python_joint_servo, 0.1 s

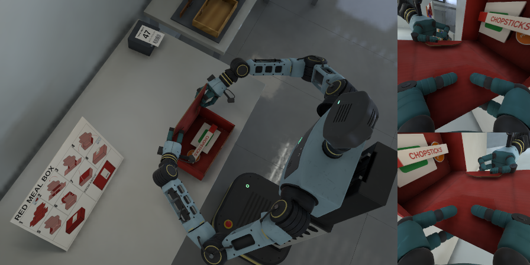R joints 26 45 -39 101 92 -43 -49, 524 -84 173, 37 81 -46, 18 42 89, 19, tips 19 -17 109, 19 18 111, -19 17 109, -19 -17 109. L joints 28 38 -35 93 96 -54 -59, 534 77 174, 26 -85 -46, -12 45 -89, 17, tips 19 17 109, 19 -17 110, -19 -17 109, -19 17 109. Torso joints 742. Base. Camera 327 604 1594, 9 -38 -92, -87 -47 11
right.servo_j([0.448, 0.793, -0.678, 1.771, 1.609, -0.745, -0.852])
right.gripper.move(0.019)
right.move_thumb(0.019, -0.017, 0.109)
right.move_index(0.019, 0.018, 0.111)
right.move_middle(-0.019, 0.017, 0.109)
right.move_ring(-0.019, -0.017, 0.109)
left.servo_j([0.496, 0.668, -0.611, 1.620, 1.668, -0.951, -1.031])
left.gripper.move(0.017)
left.move_thumb(0.019, 0.017, 0.109)
left.move_index(0.019, -0.017, 0.110)
left.move_middle(-0.019, -0.017, 0.109)
left.move_ring(-0.019, 0.017, 0.109)
torso.move(0.742)
base.move(0.000, 0.000, 0.000)

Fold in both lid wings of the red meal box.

right.servo_j([0.453, 0.797, -0.679, 1.772, 1.611, -0.757, -0.855])
right.gripper.move(0.021)
right.move_index(0.019, 0.019, 0.111)
left.servo_j([0.495, 0.668, -0.610, 1.617, 1.671, -0.952, -1.034])
left.gripper.move(0.020)
left.move_index(0.019, -0.020, 0.111)
left.move_middle(-0.019, -0.016, 0.109)
